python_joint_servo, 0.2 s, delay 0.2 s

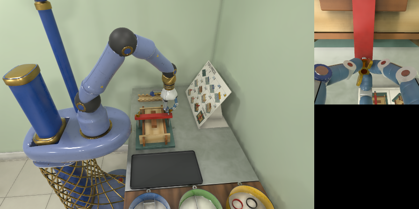R joints 22 33 49 117 -33 45 -13, 445 131 153, 1 2 -100, 49 87 2, 10, tips 0 -15 147, 8 6 146, -12 6 147. Torso joints 576. Base. Camera 337 -696 817, 4 80 -60, 100 -7 -2
arm.servo_j([0.379, 0.568, 0.855, 2.037, -0.584, 0.783, -0.231])
arm.gripper.move(0.010)
arm.move_thumb(0.000, -0.015, 0.147)
arm.move_index(0.008, 0.006, 0.146)
arm.move_middle(-0.012, 0.006, 0.147)
torso.move(0.576)
base.move(0.000, 0.000, 0.000)

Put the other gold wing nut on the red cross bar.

arm.servo_j([0.364, 0.586, 0.836, 2.041, -0.599, 0.765, -0.216])
arm.gripper.move(0.000)
arm.move_thumb(-0.001, -0.004, 0.141)
arm.move_index(-0.001, 0.002, 0.141)
arm.move_middle(0.002, -0.007, 0.137)
